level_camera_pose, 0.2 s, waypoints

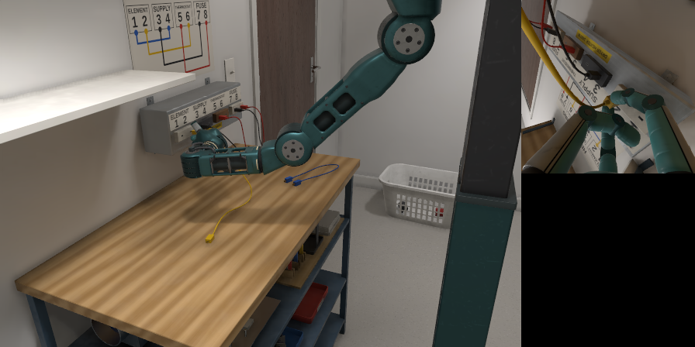R -201 397 1285, -35 -4 93, -93 -2 -36, 20, tips 0 29 104, 11 6 149, -11 7 150. Base. Camera 603, -1 39 92, 100 4 0
R450599571465496593407498464020t500500500i500500500m500500500 B500500500

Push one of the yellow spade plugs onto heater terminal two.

R449599572465496593407498464005i484491490m515491490
